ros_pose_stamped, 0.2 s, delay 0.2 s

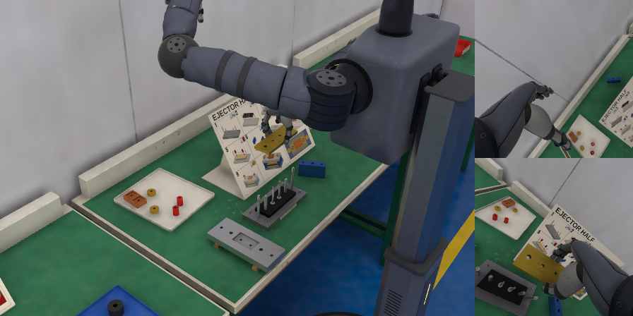R 390 -49 231, 2 0 -100, 100 3 2, 50, tips 15 13 124, 23 78 126, 7 78 126, -10 43 56, -22 42 51. L 609 80 605, 0 0 -100, -95 32 0, 96, tips 15 12 123, 21 -106 124, 4 -106 125, -13 -107 122, -28 -104 102. Base. Camera -441 1094 1115, 54 -62 -57, -76 -66 0
right_pose: {position: {x: 0.3903, y: -0.0492, z: 0.2312}, orientation: {x: 0.697, y: 0.717, z: 0.008, w: 0.008}}
right_gripper: {position: 0.0497}
right_thumb: {thumb_x: 0.0152, thumb_y: 0.0134, thumb_z: 0.1244}
right_index: {index_x: 0.0232, index_y: 0.0781, index_z: 0.1256}
right_middle: {middle_x: 0.0066, middle_y: 0.0781, middle_z: 0.1256}
right_ring: {ring_x: -0.0099, ring_y: 0.0432, ring_z: 0.0561}
right_little: {little_x: -0.0217, little_y: 0.0415, little_z: 0.0509}
left_pose: {position: {x: 0.6093, y: 0.0796, z: 0.6046}, orientation: {x: -0.583, y: 0.813, z: 0.000, w: 0.002}}
left_gripper: {position: 0.0960}
left_thumb: {thumb_x: 0.0151, thumb_y: 0.0120, thumb_z: 0.1231}
left_index: {index_x: 0.0211, index_y: -0.1057, index_z: 0.1242}
left_middle: {middle_x: 0.0040, middle_y: -0.1062, middle_z: 0.1253}
left_ring: {ring_x: -0.0125, ring_y: -0.1069, ring_z: 0.1216}
left_little: {little_x: -0.0281, little_y: -0.1044, little_z: 0.1022}
base: {forward: 0.0000, left: 0.0000, turn_left: 0.000}

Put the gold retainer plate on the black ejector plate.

right_pose: {position: {x: 0.3515, y: -0.0100, z: 0.1599}, orientation: {x: 0.692, y: 0.722, z: 0.006, w: 0.004}}
right_gripper: {position: 0.0347}
right_thumb: {thumb_x: 0.0186, thumb_y: 0.0515, thumb_z: 0.1134}
right_index: {index_x: 0.0214, index_y: 0.0577, index_z: 0.1215}
right_middle: {middle_x: 0.0055, middle_y: 0.0587, middle_z: 0.1195}
right_ring: {ring_x: -0.0101, ring_y: 0.0427, ring_z: 0.0557}
right_little: {little_x: -0.0213, little_y: 0.0415, little_z: 0.0509}
left_pose: {position: {x: 0.6086, y: 0.0793, z: 0.6050}, orientation: {x: -0.582, y: 0.813, z: 0.000, w: 0.002}}
